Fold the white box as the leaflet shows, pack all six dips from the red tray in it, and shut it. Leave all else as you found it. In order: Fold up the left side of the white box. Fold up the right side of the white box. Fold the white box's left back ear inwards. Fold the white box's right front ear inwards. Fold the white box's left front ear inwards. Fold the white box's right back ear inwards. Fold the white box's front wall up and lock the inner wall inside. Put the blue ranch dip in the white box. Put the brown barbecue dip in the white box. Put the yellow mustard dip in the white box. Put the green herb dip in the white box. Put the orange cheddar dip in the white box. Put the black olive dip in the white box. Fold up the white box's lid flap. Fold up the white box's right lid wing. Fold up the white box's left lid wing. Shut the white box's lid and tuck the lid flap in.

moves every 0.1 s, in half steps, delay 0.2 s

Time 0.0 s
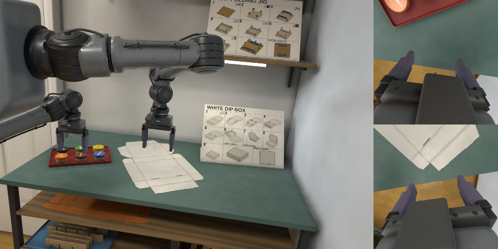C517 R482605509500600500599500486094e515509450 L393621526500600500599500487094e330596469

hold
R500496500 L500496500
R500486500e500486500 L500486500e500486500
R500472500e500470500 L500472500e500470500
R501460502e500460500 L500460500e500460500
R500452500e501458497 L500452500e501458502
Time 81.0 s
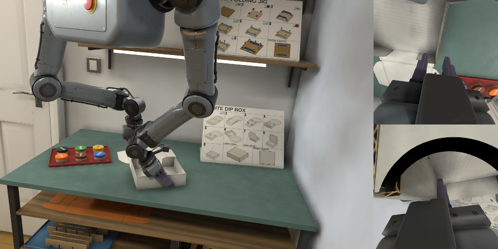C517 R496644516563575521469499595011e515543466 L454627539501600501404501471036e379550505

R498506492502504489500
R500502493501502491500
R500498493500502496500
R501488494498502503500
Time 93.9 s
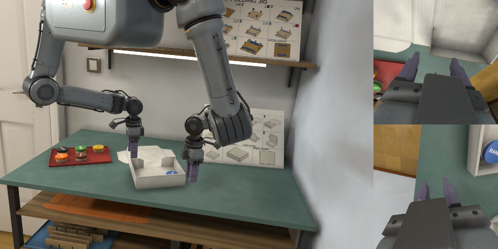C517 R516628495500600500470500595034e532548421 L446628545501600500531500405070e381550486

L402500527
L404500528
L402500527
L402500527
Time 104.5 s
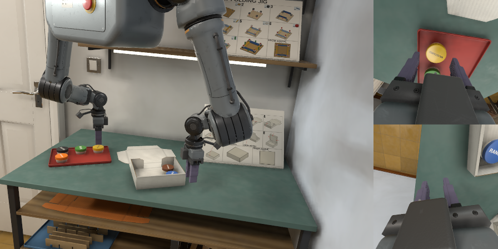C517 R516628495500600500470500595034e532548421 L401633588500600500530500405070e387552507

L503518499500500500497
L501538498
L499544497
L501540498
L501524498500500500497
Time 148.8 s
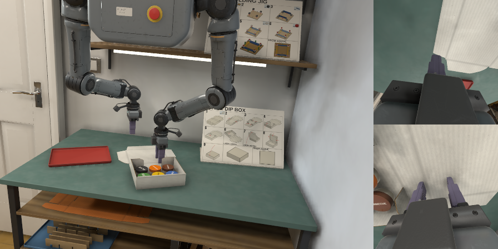C517 R480648577500600500469500595050e539551528 L437632619500600500531500405000e397550549

hold
hold
hold
L502524499
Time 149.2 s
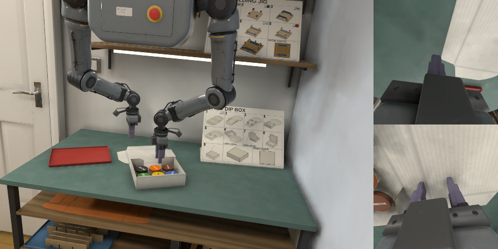C517 R480648577500600500469500595050e539551528 L437637620500600500531500405000e396549551

L502546499
L497546499
L497538499
L501528497
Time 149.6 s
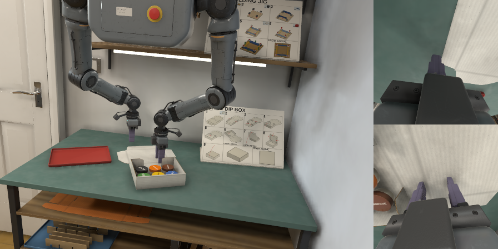C517 R480648577500600500469500595050e539551528 L437644619500600500531500405000e397548554

L503516496
L501508493
L501504490
L504504486
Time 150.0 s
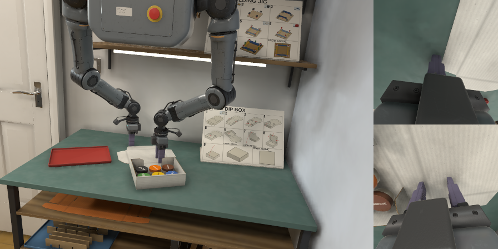C517 R480648577500600500469500595050e539551528 L437648619500600500532501405000e398548555

L505504484
L503504485
L501502486
L502498487
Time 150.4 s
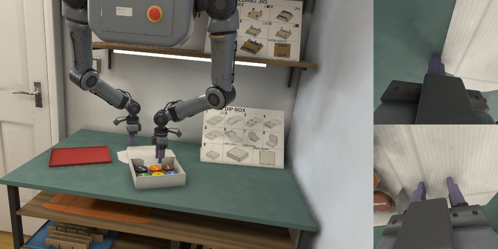C517 R480648577500600500469500595050e539551528 L438648617500600501532501405000e397548553

L503496489
L503492489
L502490487
L504486486
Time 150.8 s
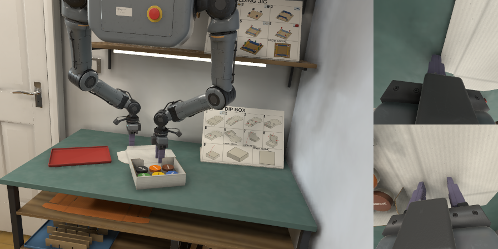C517 R480648577500600500468500595050e539551528 L438647617500600501532501405000e396549552

L503484485
L505486484
L503488485
L499498498
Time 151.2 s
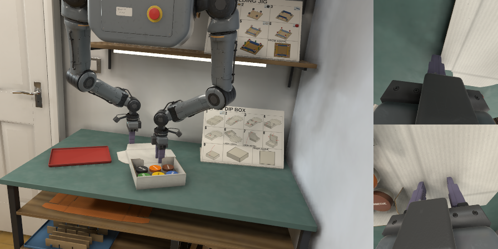C517 R480648577500600500468500595050e539551528 L438643616499600501532501405000e395549550

L494510515
L494522517
L495526512
L501522497
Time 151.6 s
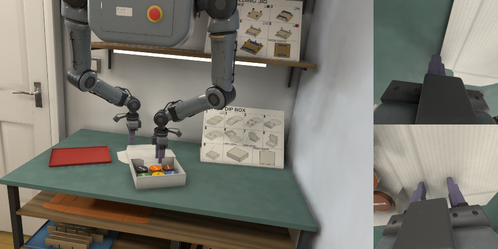C517 R480648577500600500468500595050e539551528 L437645618500600500531500405000e396548553

L503508489
L504494486
L502484487
L504478482
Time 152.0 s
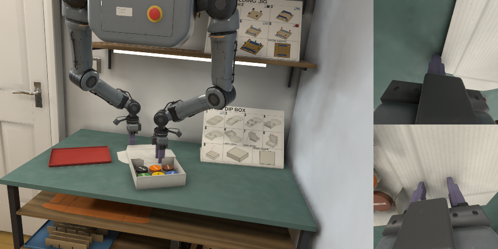C517 R480648577500600500468500595050e539551528 L438646617500600501531501405000e397548553

L505474477
L507474471
L510478465
L511486462
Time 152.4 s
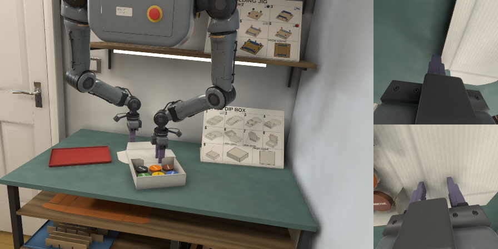C517 R480648577500600500468500595050e539551528 L439641614500600501531501405000e395550547

L512494459
L512504459
L510510460
L508514466
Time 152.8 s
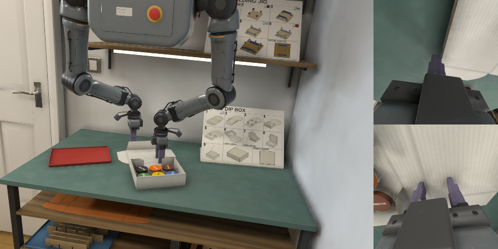C517 R480648577500600500468500595050e539551528 L442639605500600500531501405000e393551541

L506516474
L502514483
L500512488
L501508493
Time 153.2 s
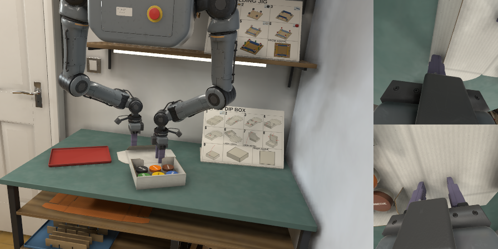C517 R480648577500600500468500595050e539551528 L443642600500600500531500405000e392552538

hold
hold
L495484507
L493466516
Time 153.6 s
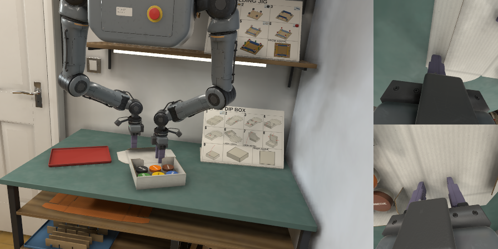C517 R480648577500600500468500595050e539551528 L444643599500600500531500405000e392552538

L495450516
R502508499 L497442511500500500540
R502482499 L499454503500496500540
R502450499 L502472495500490500540
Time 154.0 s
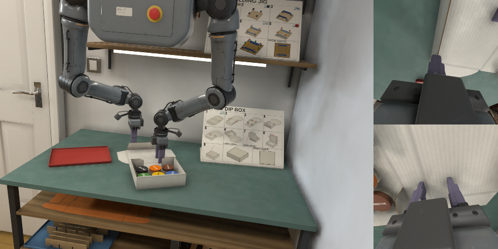C517 R480648577500600500468500595050e539551528 L443633602500600500531500405000e394553535

R500422500 L505484488498482501540
R502416504500502500491 L507492487498476501531
R509436511500508500500 L506498485500472500500
R510462515500516500500 L506500483500472500500
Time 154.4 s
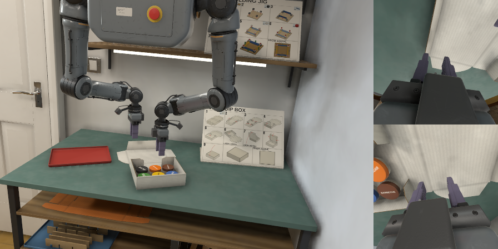C517 R480633577500600500469500595050e539552522 L443628600500600500543500410048e397554531

R511480519499526498500 L509502479500472500500
R513490523499534498491 L511502478500472500500
R513496527500536500500 L508502477500472500500
R514500526500536500491 L509502479502472499500
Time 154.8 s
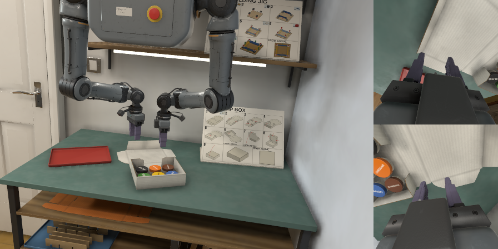C517 R483628582500600500491500600032e535553518 L445628595500600500564500423050e398554526

R514500526500536500500 L509504479500472500500
R514500529500536500491 L508504477500472500500
R515502528502536499500 L509502479500472500500
R514500529502536499494 L509504479500472500500
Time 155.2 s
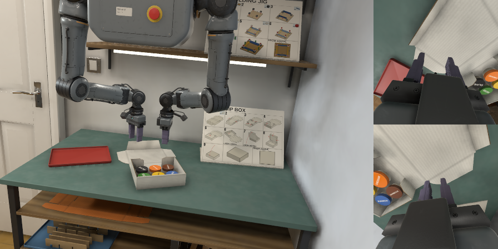C517 R485628587500600499516501599014e532553519 L447629591500600500578500437050e397554521

R515500528500536500500 L509504479500472500500
R515500528500536500497 L508502477500472500500
R515500528500536500500 L508502477500472500500
R514500529500536500500 L509502479500472500500
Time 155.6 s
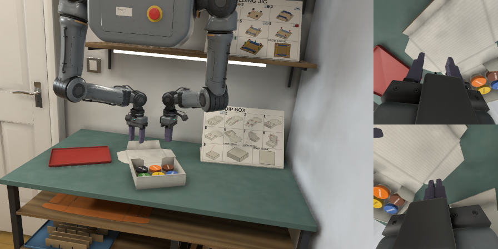C517 R489628593500600500543500591000e531553520 L449629586500600500590500456050e396554517

R514500529502536499500 L507502480500474500500
R515500528502536499500 L508504477500474500500
R514500526500536500500 L510504476500472500500
R514500529500536500500 L509502479500472500500
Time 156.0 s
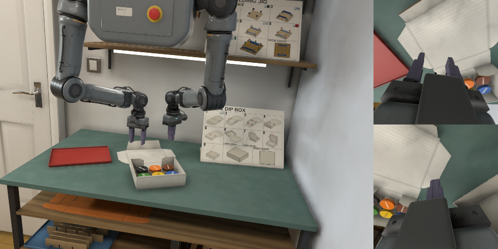C517 R492628600500600500566500575000e529553523 L451630581500600500597500475050e394553514

R515500531500536500500 L509502479500472500500
R515500528500536500500 L509502479500472500500
R514502525500536500500 L509502479500472500500
R513506523502534499500 L508502477500472500500
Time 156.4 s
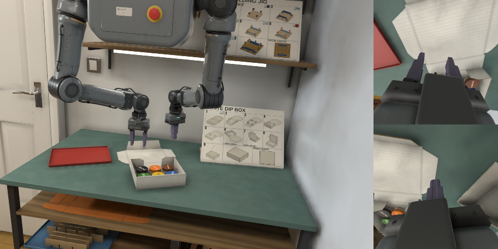C517 R495628606500600500584500554000e527552526 L453630576500600500600500497050e394553512

R510512522502530499500 L508504477500472500500
R509520516500524500500 L508504477500472500500
R506536511500512500500 L509502479500472500500
R504546507 L509502479500476500500
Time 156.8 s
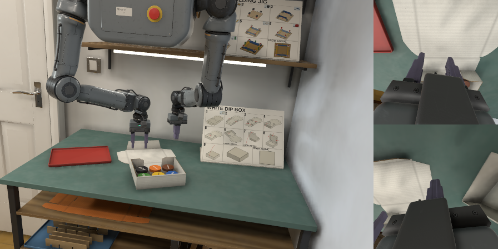C517 R498631611500600500595500531000e526551529 L455631571500600500598500522050e393552510

R502532504 L505502488500486500500
L501500497500494500500
hold
hold
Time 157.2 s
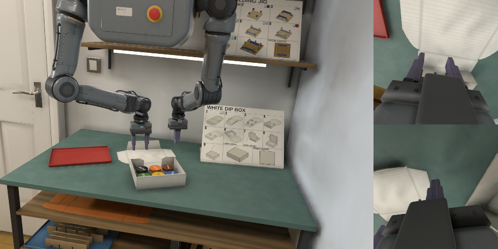C517 R498637612500600500595500531000e526550533 L456631569500600500595500531050e392552509

hold
hold
R498524496 L500520500
R497546495 L501540497
R497548495 L500554496
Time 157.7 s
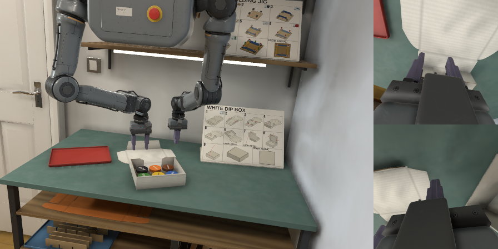C517 R498639612500600500595500531000e526550533 L456633569500600500595500531050e393552509

R497538499 L498560496
R497528499 L499550498
R497516499 L499534498
R495508498 L500526500
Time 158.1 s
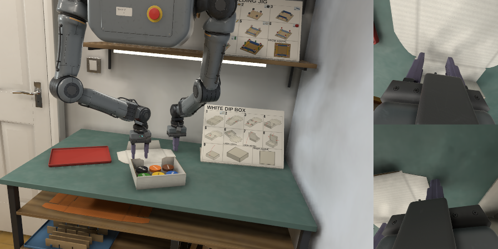C517 R497648611500600500595500531000e525548537 L456645568500600500595500531050e396553511

R489504497 L500522500
R485504494 L498512501
R481504494
R484502493
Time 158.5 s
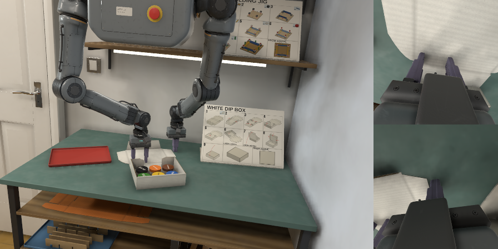C517 R496648611500600500595499531000e524548538 L456648568500600500595500531050e398553511

R484502493
R490498494
R491494496
R490490494
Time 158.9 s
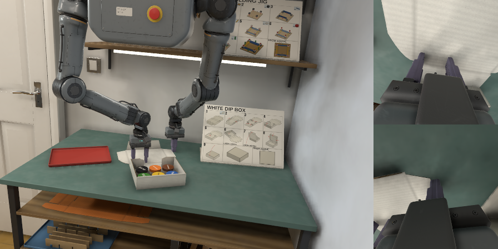C517 R495648610501600500595499531000e524548538 L456648568500600500595500531050e398553511

R490486494
R487484493
R487482493
R484482493 L498512501
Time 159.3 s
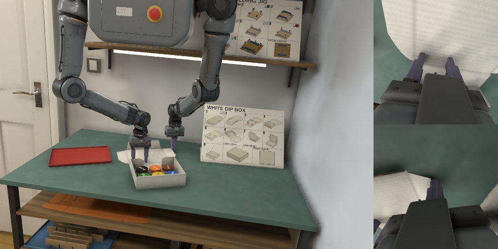C517 R495646610501600501595499531000e524549536 L456648568500600500595500531050e398553511

R487484493
R502496499
R518508504
R521520505
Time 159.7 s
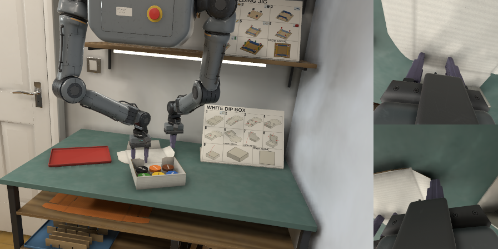C517 R495643610500600500595500531000e525550534 L456648568500600500595500531050e398553511

R512528505
R497522499
R487508498
R486492496
